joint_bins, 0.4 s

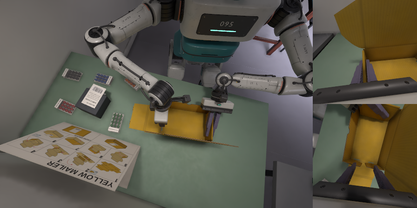R joints 93 49 -89 103 95 -90 -35, 460 -213 831, 1 6 -100, 100 -1 1, 68. L joints 82 18 -105 117 22 -88 106, 514 15 787, 80 -7 -60, -6 -100 3, 12. Torso joints 233. Base. Camera 642 -227 1501, -34 -3 -94, -8 100 0

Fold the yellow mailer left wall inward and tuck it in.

128 128 128 128 128 128 128 144 128 128 128 128 127 128 129 16 128 128 128 128
